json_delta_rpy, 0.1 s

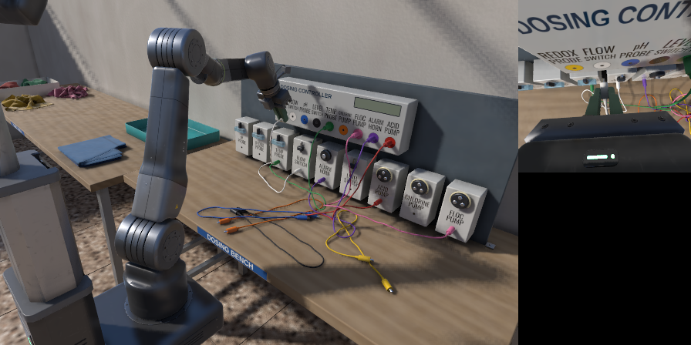R 685 146 262, 52 0 -85, 0 -100 0, 13. Base. Camera -241 -637 615, 65 63 -43, 70 -71 1

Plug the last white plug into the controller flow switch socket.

{"arm": {"position": {"x": 4.3, "y": 0.4, "z": 0.0}, "grip": 0.00}}
